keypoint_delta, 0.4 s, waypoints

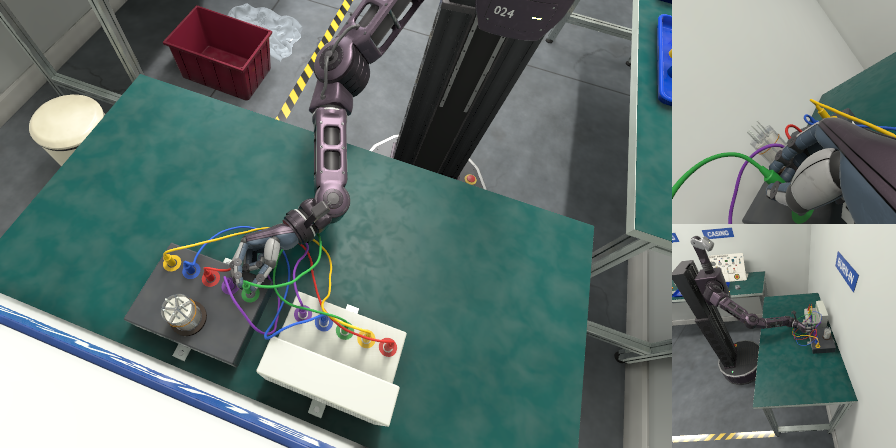R -109 620 194, -23 11 -97, -97 -1 23, 7, tips 12 29 105, 20 49 105, 4 48 105, -9 36 47, -18 35 43. Base. Camera 713, 5 90 44, 100 -6 0

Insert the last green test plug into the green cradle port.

R500512500493500502507500499t503525490i498489496m500488494r500499500l501499501 B500500500
